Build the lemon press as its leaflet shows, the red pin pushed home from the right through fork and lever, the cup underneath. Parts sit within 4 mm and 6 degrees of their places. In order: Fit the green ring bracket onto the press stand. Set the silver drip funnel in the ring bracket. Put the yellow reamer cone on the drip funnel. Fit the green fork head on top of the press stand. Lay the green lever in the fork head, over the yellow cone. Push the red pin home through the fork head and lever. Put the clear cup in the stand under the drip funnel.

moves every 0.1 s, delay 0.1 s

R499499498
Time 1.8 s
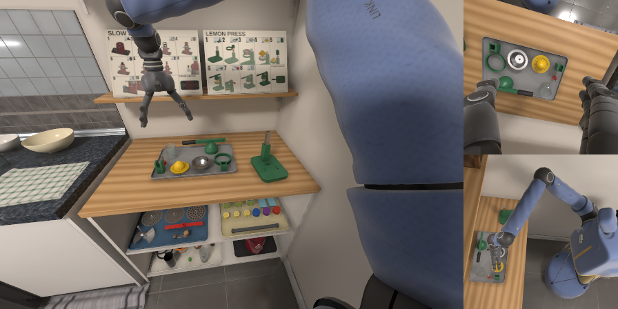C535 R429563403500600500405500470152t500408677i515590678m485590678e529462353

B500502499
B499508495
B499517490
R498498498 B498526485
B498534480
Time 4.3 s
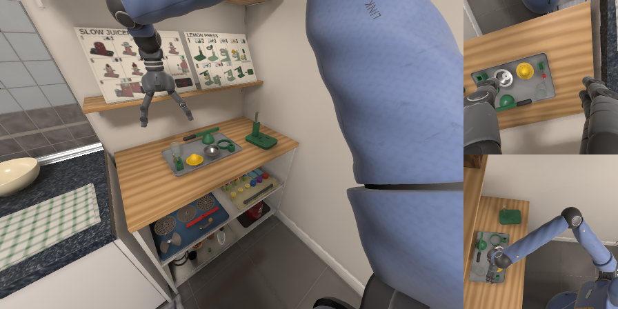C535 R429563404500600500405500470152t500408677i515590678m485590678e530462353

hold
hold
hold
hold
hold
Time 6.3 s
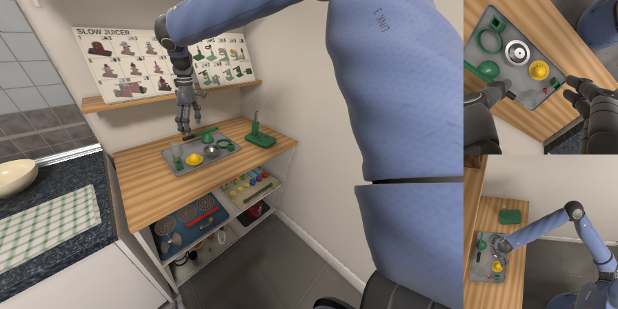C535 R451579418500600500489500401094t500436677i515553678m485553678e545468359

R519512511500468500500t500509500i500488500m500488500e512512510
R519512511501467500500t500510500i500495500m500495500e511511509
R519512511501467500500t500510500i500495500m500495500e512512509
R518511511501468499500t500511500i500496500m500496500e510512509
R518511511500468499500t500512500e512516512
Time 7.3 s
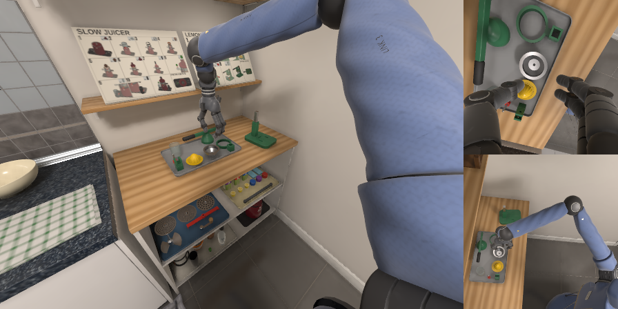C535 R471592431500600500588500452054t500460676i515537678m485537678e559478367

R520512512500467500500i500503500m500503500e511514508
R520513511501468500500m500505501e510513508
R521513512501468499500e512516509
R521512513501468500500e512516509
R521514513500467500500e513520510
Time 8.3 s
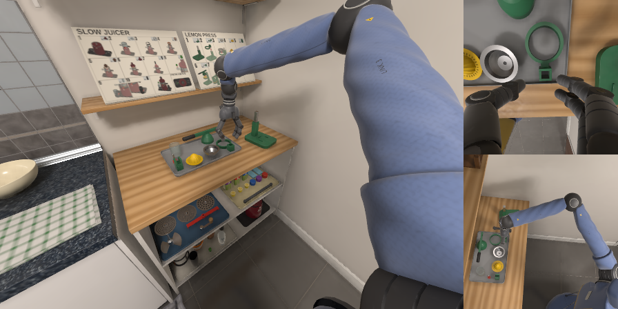C535 R494608446500600500582500557058t500459676i515539678m485539678e573492373

R507504504500496500500
hold
hold
hold
R500498499
hold
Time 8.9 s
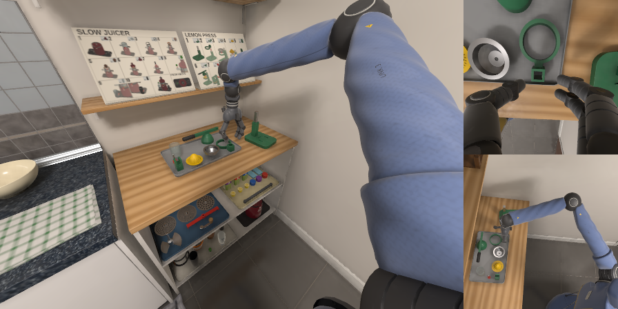C535 R495609447500600500580500560058t500459676i515539678m485539678e574493374

R499497498
hold
R499497498
hold
hold
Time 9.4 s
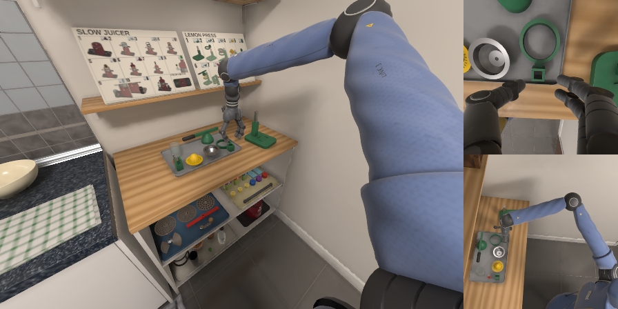C535 R495609447500600500580500560058t500459676i515539678m485539678e574492373

hold
R496509500t500505500i500496500m500495500
R492519501
R492525501501499499500i500496500m500495500
R494523501t500505500i500496500m500495500
R497518499501500500500t500505500i500496500m500495500
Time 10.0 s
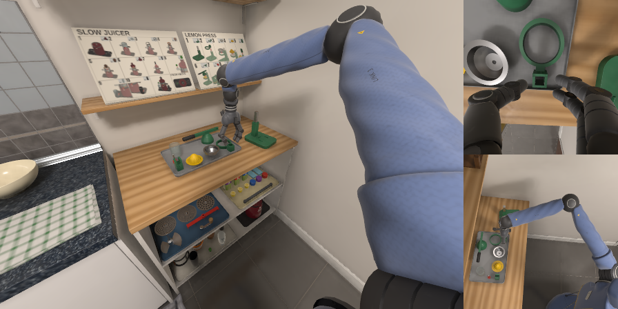C535 R493617448501600500580499561049t500464676i515536678m485534678e571497376

R498512498t500505500i500496500m500495500
R499505499t500505500i500496500m500495500
Rt500505500i500496500m500495500
Rt500505500i500496500m500495500
Rt500505500i500496500m500495500
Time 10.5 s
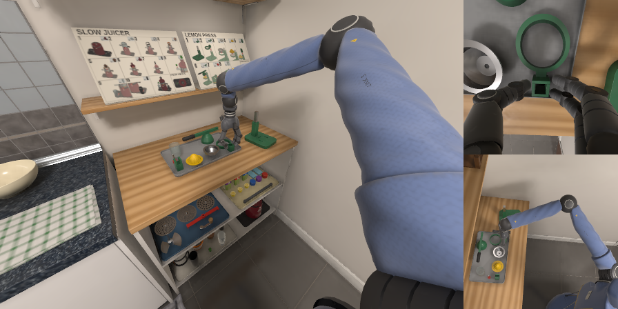C535 R493622448500600500580500560034t500472676i515530678m485527678e571500377

Rt500501500i500496500m500499500
Rt500499500i500496501
Ri500496501
Rt500501499i500501500m500499499
Rt500510497i500495498m500492498
Rt500520493i500488495m500485495
Rt500526490i500481493m500480493
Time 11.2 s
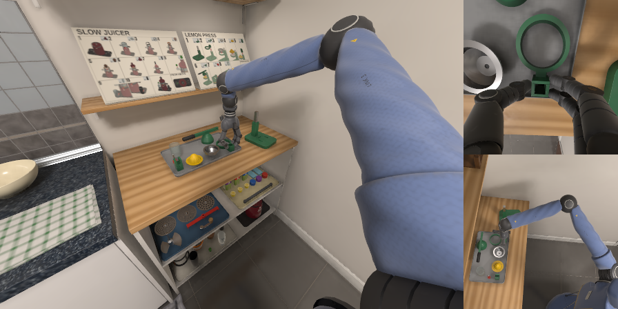C535 R493622448500600501580500560029t500474676i515525678m485525678e571500377

hold
R500496498m500480493
R500491498e497495501
R499485499e497489501
R499479499e497484502
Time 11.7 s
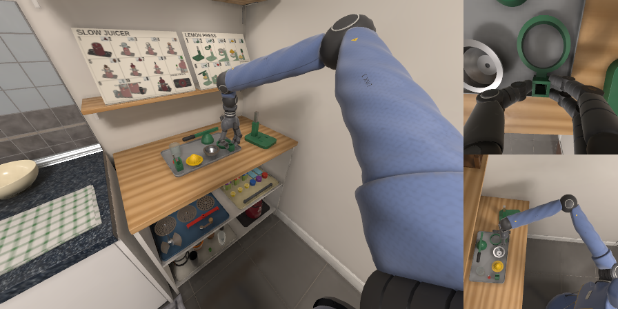C535 R493622448500600500580500560027t500475676i515525677m485524678e571499377

R499475499e498482502
R499469499e499478501
R499469499e499478500
R500474499e499481501
R500477498e499483502
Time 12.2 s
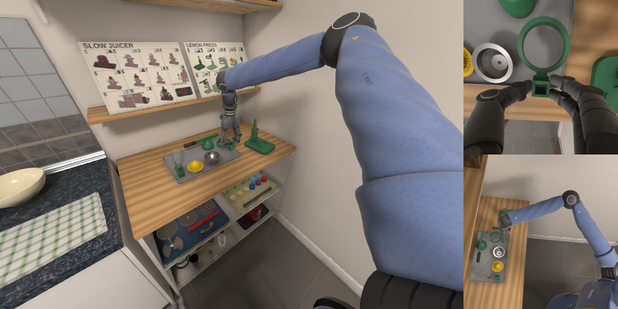C535 R493620448500600500580500560027t500475676i515525677m485524678e571498377

R499477499e499482502
R499475499e498480502
R499475498e498480502
R499474498e499480502
R500473498e499480501
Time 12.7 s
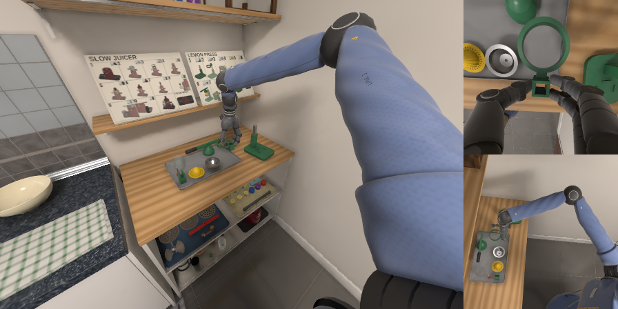C535 R492621448500600500580500560027t500475676i515525677m485524678e571498377

R500475499e499482501
R499478499e499484502
R499478499e498483502
R499477499e498482502
R499476498e499482502
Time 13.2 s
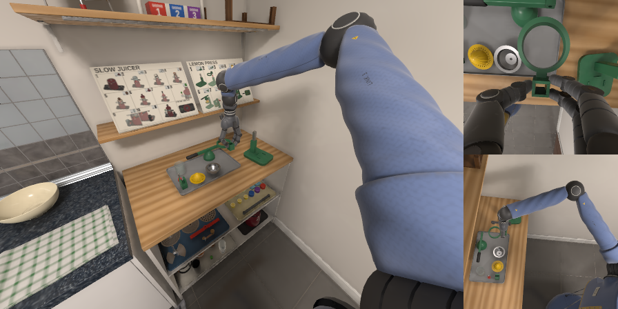C535 R493620448500600500580500560027t500475676i515525677m485524678e571498376

R499476498e499482502
R500476498e499482502
R500476498e499482502
R499477499e499482502
R499481499e498484503
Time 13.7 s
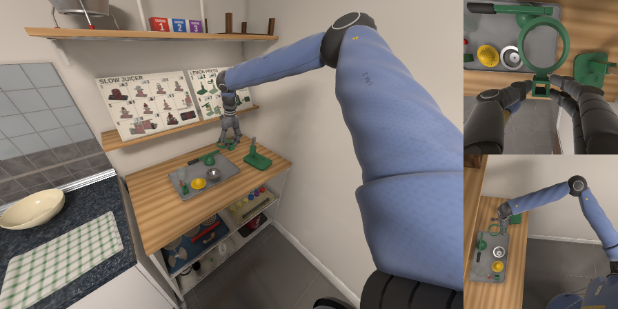C535 R493621448500600500580500560027t500475676i515525677m485524678e571499376

R499486498e498490503
Re499498503
hold
R500497499
hold
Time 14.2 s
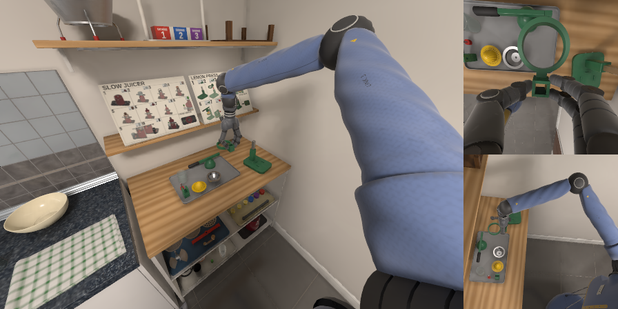C535 R493622448500600500580500560027t500475676i515525677m485524678e571500377

hold
R505496504500512500500
R511495510500525500500
R514495514500532500500
R513495513500533500500
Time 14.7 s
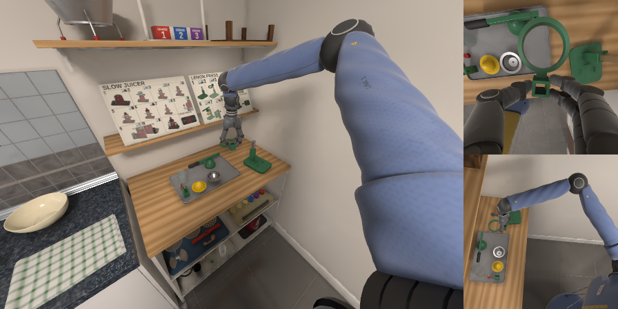C535 R496622451501600499594500535027t500475676i515525677m485524678e573503378

R513495513501534500500
R512495511501534500500
R511496510500533499500e497511505
R511495511500533499500
R511496510500533499500
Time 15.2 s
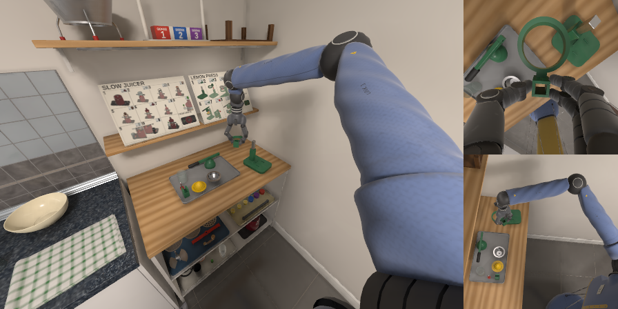C535 R503621458501600498597499475027t500475676i515525677m485524678e574508380

R511496510501533499500
R511496510501533499500e495511506
R510495510501533498500e489502503
R511495510501533498500e488501503
R510495510501533499500e491507505
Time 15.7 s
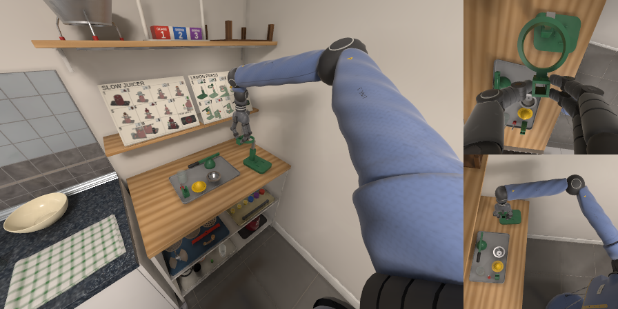C535 R509620464502600498565497424027t500475676i515525677m485524678e574510380

R511495510501533499500e491506505
R512497510500533498500e488503503
R511496510501533498500e488506505
R510496510501534498500e489510506
R511496510501534498500e486506505
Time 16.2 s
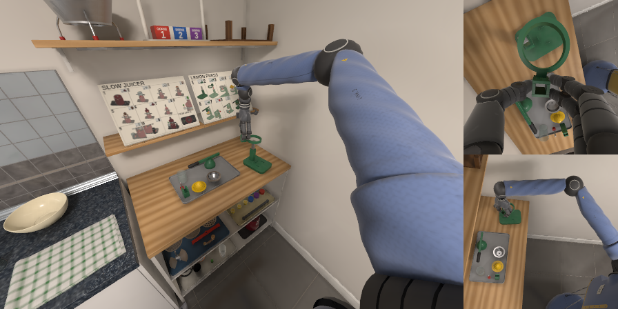C535 R515619471502600497510496401027t500475676i515525677m485524678e572512381

R511496511501533498500e485506505
R512496512501533498500e486511506
R513499511501533498500e484510507
R514502512501533497500e482511506
R512503512501532497500e482515507
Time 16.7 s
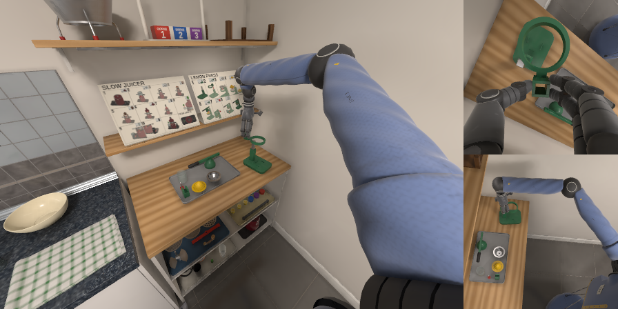C535 R522620478503600496452498412027t500475676i515525677m485524678e568514383

R509507508500524498500e485519507
R506510504500514499500e488518507
R503506501e490513505
R501501499e492509503
Re490506503
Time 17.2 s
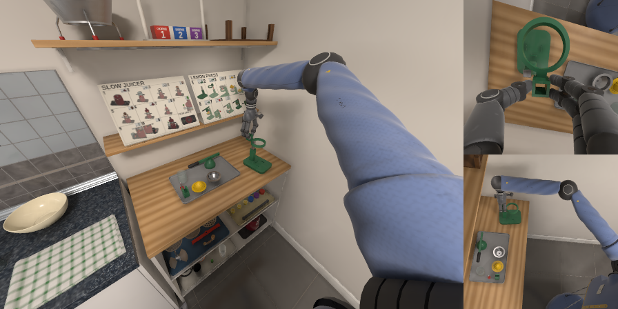C536 R525624481503600495432499427027t500475676i515525677m485524678e566519384

hold
hold
hold
hold
R499498497
R499498496t500523491i500481493
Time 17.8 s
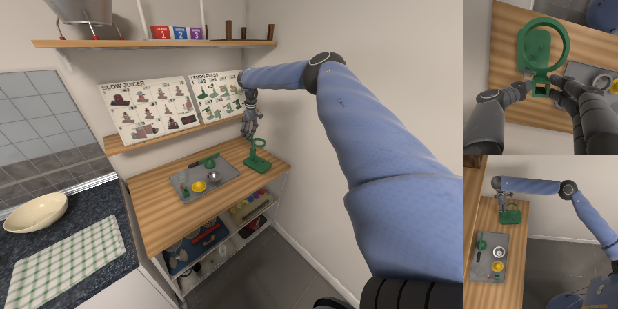C535 R525624481503600496432499426027t500475676i515525677m485524678e566519384

hold
R500497497499501500500
hold
hold
R506498501
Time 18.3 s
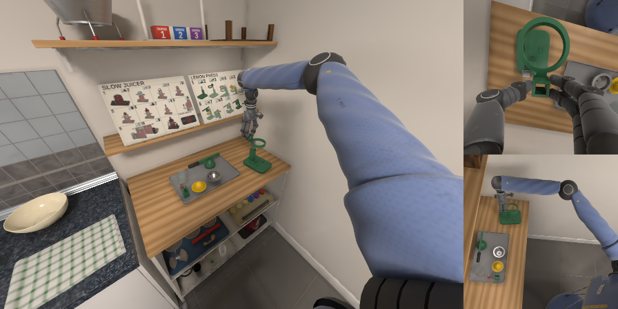C535 R525624481503600495432498427027t500475676i515525677m485524678e566519384

R514499505500500499500
R520501507
R520503506499499499500
R514506504
R505508501
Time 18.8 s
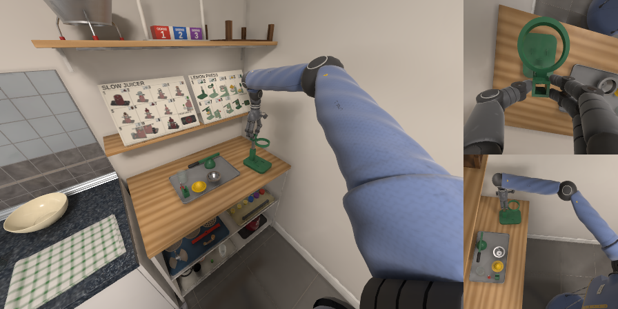C535 R533627485503600494432498426027t500475676i515524677m485524678e566522385

R500509498
R499510497
R500515497
R500521497
R500526497
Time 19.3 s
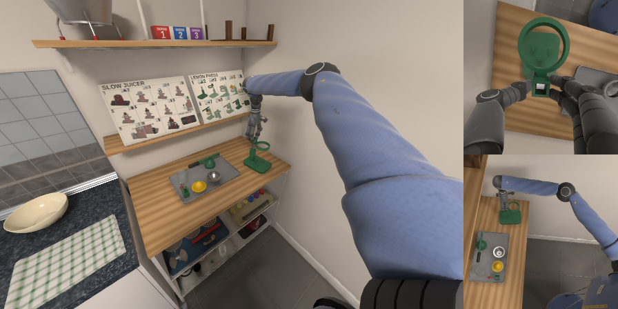C535 R533635485503600494432498426027t500475676i515524677m485524678e566527386

R500526498
R500521498
R499513497
R499505497
hold
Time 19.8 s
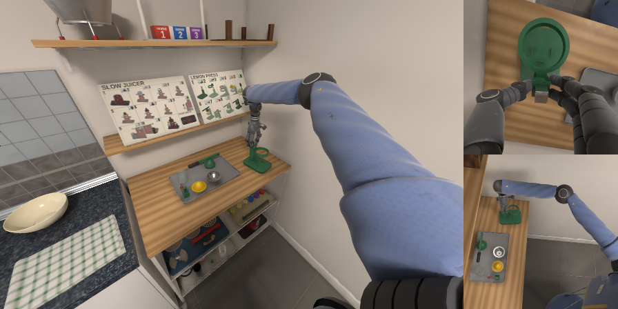C535 R533645485504600494432498426027t500475676i515524677m485524678e567532387

hold
R500501498t500517494i500485495m500485496
Rt500506499i500495499m500495499
Rt500499500i500501500m500501500
R500500498t500498500i500502500m500502500
Rt500497500i500503500m500503500
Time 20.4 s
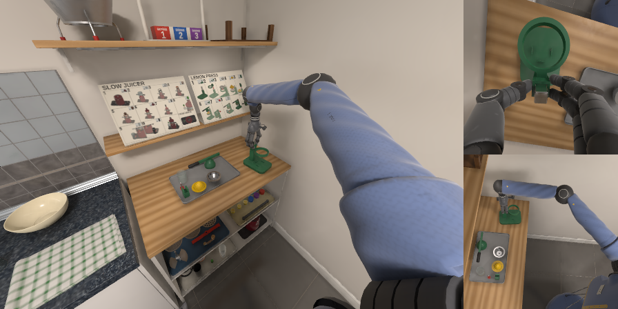C535 R533645485503600494432498426030t500474676i515526678m485526678e567533388

R499497498t500496500i500504500m500504500
R499489497t500487500i500512500m500513500
R499480497t500480500i500519500m500519500e491494500
R499469497t500475500i500525500m500525500e491487498
R497461496500501500500t500473500i500528500m500527500
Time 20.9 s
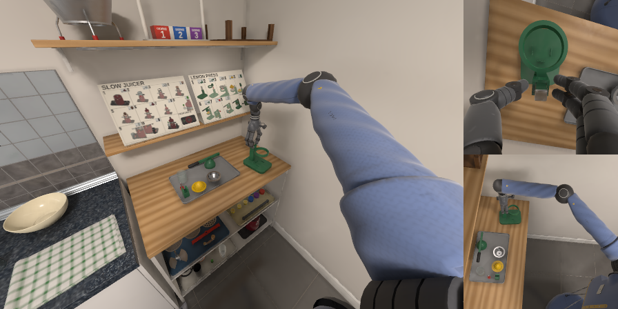C535 R533641485504600494432498426061t500458677i515541678m485541678e567528386

R489456490501506500500t500479500i500522500m500522500
R478460482501511500500i500513500
R465481474501514500500e501488497
R456506468501516499500e498495499
R452523465501517499500e498506502
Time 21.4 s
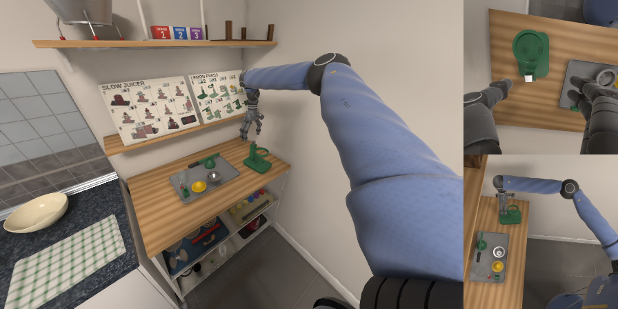C535 R522625477503600496421500438110t500433677i515566678m485566678e570518384

R453527466501518500500e500515504
R454529466501518501500e500521505
R454529466501518501500e497521505
R453528466502518501500
R453527466502518501500
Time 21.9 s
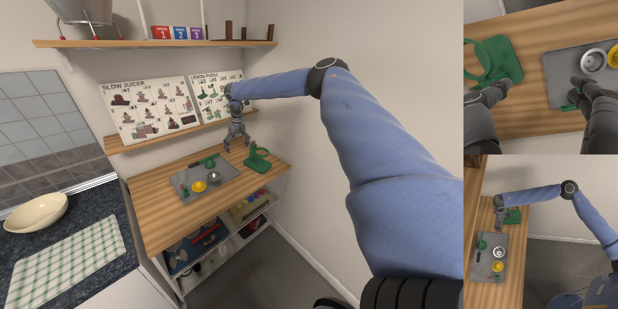C535 R499640460503600498406502467111t500433677i515566678m485566678e569525386

R454527466501518502500
R456527468501517502500
R459525470501515501500e482522506
R462522473501512501500e480518505
R468517477501510501500e482516504
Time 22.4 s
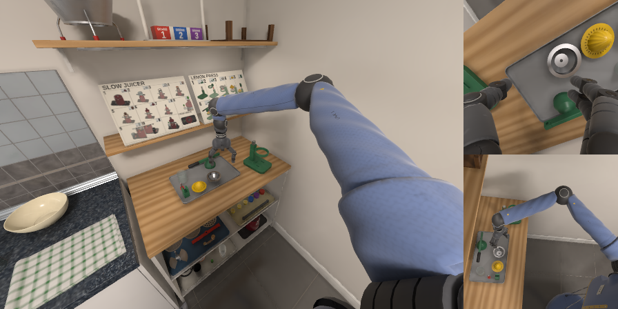C535 R476655444501600500400501496111t500433677i515566678m485566678e562536388

R474515480500508501500e486515503
R480510485e489511502
R486507489500502501500e491510502
R493504494
R498501497500500500500
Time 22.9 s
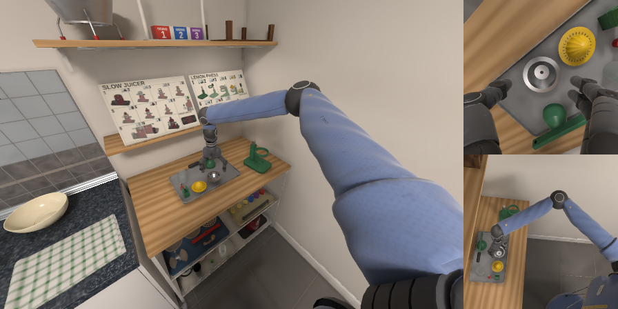C535 R465662436500600500400500506111t500433677i515566678m485566678e558540390

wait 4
R499498499
hold
R499498499
hold
hold
R501508497t500509500i500496500m500496500
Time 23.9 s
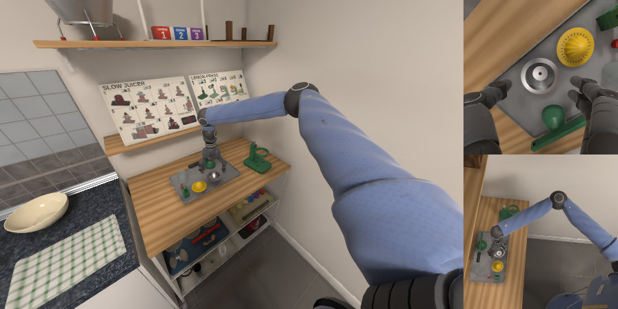C535 R465662436500600500400500506111t500433677i515566678m485566678e557540390

R502518496
R502524496t500507500i500496500m500496500
R501522498t500501500i500496500m500495500
R500518498t500499500i500496500
R499511498i500496500m500495500
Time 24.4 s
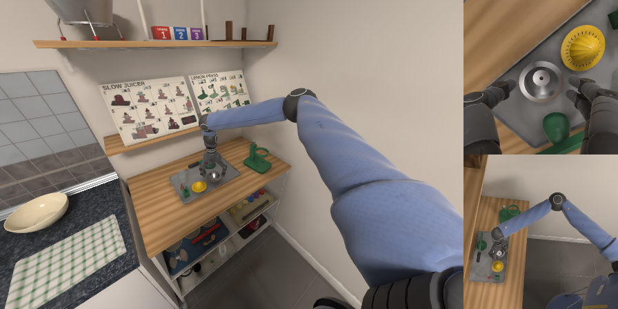C535 R466672435500600500400500506098t500441677i515561678m485561678e557547390

R499505498t500501500i500496500m500495500
R500502499t500503500i500496500m500495500
Ri500496500m500495500
Rt500503500i500495500m500495500
R499499499t500502500i500495500m500495500
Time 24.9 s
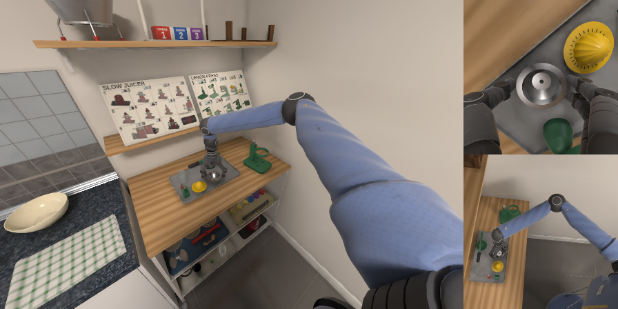C535 R466675435500600500400500506090t500442677i515555678m485554678e557548390

Rt500503500i500495500m500495500
Rt500499500i500495500m500501500
Ri500495500m500501500
Ri500500499
Rt500504500i500499500m500497500
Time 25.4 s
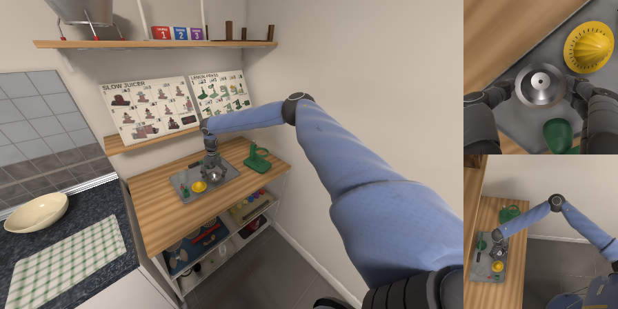C535 R466675435500600500400500506087t500442677i515550678m485552678e557548390

Rt500508500i500498500m500494500
Rt500510500i500494500m500493500
Ri500493500
Rt500508499i500491499m500492499
hold
R500497498
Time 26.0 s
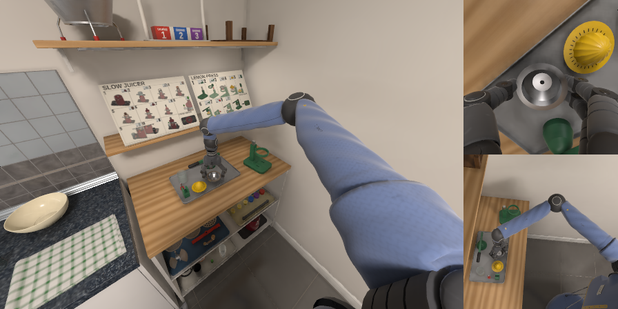C535 R466675435500600500400500506079t500446677i515547678m485549678e557548390

R501491499
R504483501501499500500
R513476504501498500500e510484498
R523472508500496500500
R535469514500493499500
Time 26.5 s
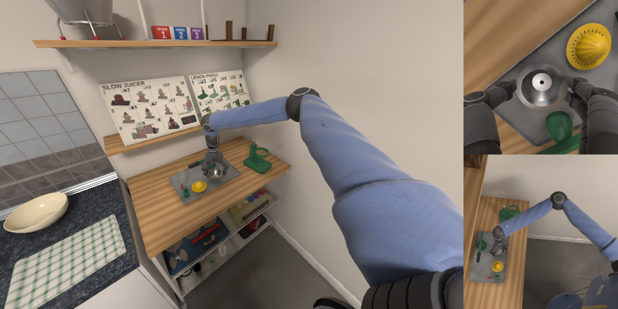C535 R471666438500600501400500503079t500446676i515547678m485548678e562542389

R545470518500491499500
R551472520500490499500
R552473520501490499500e531482492
R552473521501489499500e529481491
R552472521501489499500e527483491
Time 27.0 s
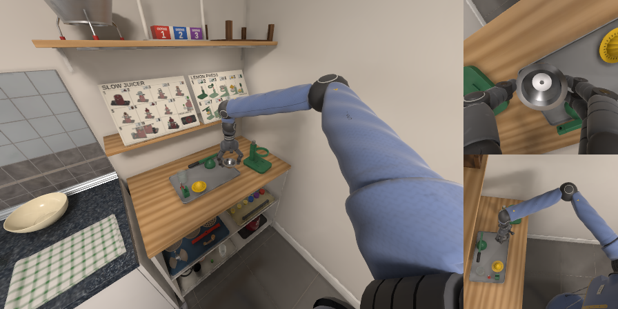C535 R497652449501600502401501485079t500446676i515547678m485548678e580531385

R553473520500489498500e525486491
R553474520501489498500e523487491
R552473521501489499500e522488491
R551474520501490499500e520489491
R547476519501491498500e514491493
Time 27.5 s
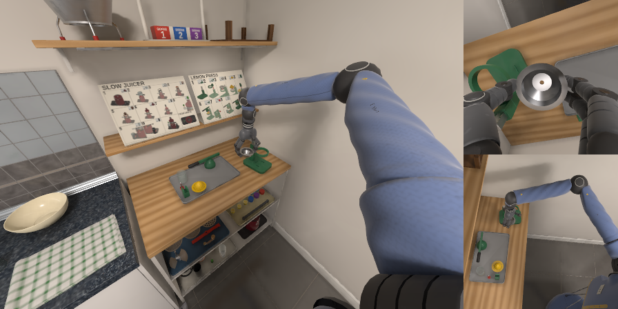C535 R524640460501600503406502466079t500446676i515547678m485548678e594523379

R541480516500493498500e510493494
R534487513500494499500e507498497
R529494511501496499500e505501499
R519503507501498499500
R509507503
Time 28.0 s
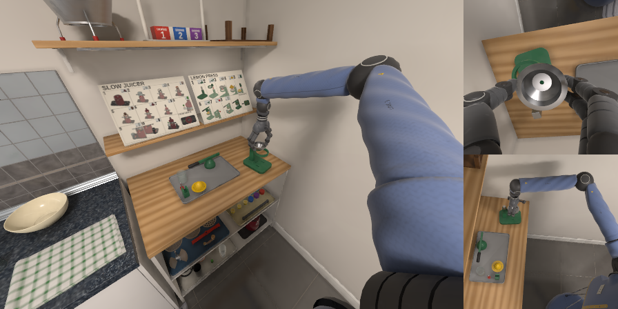C535 R541635468502600504410504457079t500446676i515547678m485548678e600521376

R503506500
hold
hold
hold
hold
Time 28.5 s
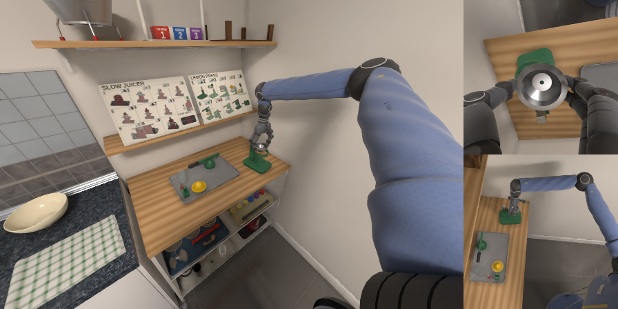C535 R542637468503600504410504457079t500446676i515547678m485548678e600522376

R503500503
R506503507499499499500
R508508509
R507511508
R505511504
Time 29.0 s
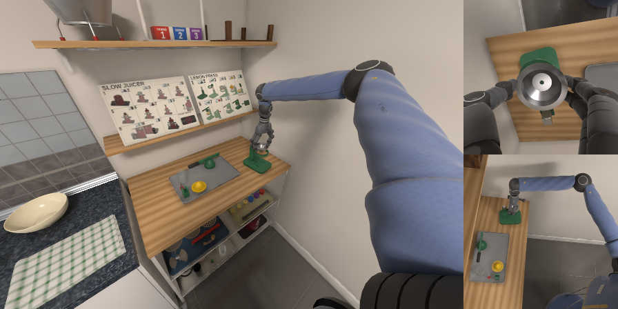C535 R546641472503600503410504456079t500446676i515547678m485548678e598524378

R502508500
R499503498
R499500498
hold
hold
Rt500504500i500497500m500497500
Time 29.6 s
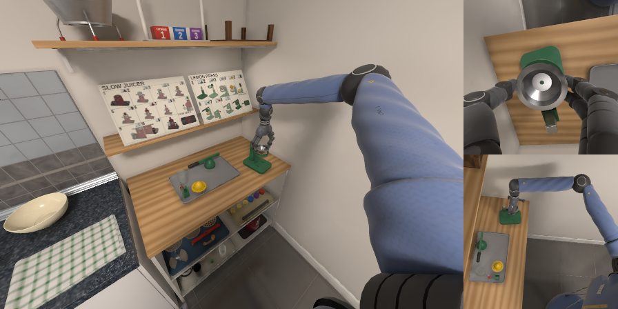C535 R546644472504600503410505456079t500446676i515547678m485548678e598526378

R499499499t500500499i500499500m500499500
R499500498t500498500i500502500m500502500
R499500498t500498500i500503500m500503500
R500500498t500497500i500504500m500504500
R500500499t500493500i500511500m500510500
R500500498t500492500i500514500m500511500
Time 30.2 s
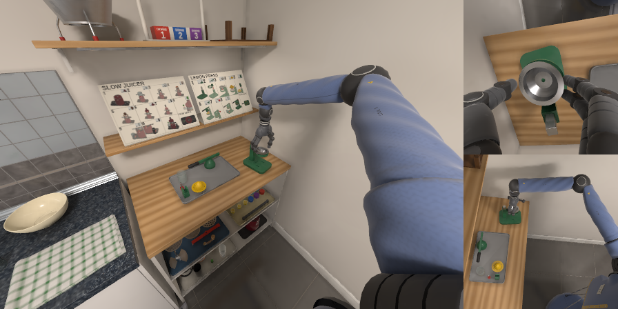C535 R546645472504600503410505456089t500441676i515552678m485554678e598527379

R499500498t500495500i500510500
R499499498
R499496499
R499489498
R497482497
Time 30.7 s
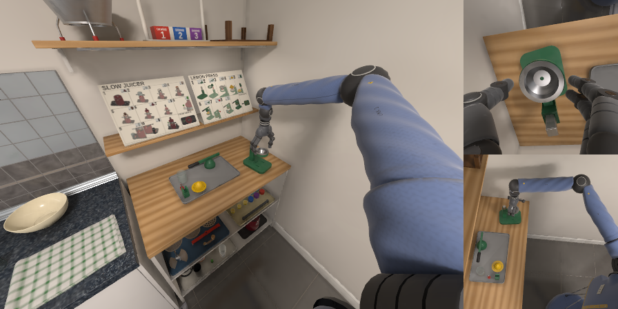C535 R546644472504600503410505456103t500436676i515562678m485562678e598526378

R489475493500499500500
R478473488499496500500e488487501
R463483481499492500500e484489503
R451497475499488499500e481495505
R446509471499485500500e479502508
